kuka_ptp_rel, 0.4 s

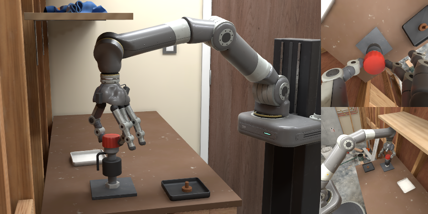R joints -9 48 -19 55 -14 94 -152, 764 -5 176, 0 0 -100, -45 89 0, 50, tips 0 -39 175, 30 95 176, 0 35 177, -30 98 175. Torso joints 740. Base. Camera 1327 1165 547, -53 -82 -21, -84 54 0

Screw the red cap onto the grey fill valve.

PTP_REL {A1 -0.72, A2 0.24, A3 -1.40, A4 0.14, A5 1.14, A6 -0.14, A7 3.06}
GRIP(35.8)
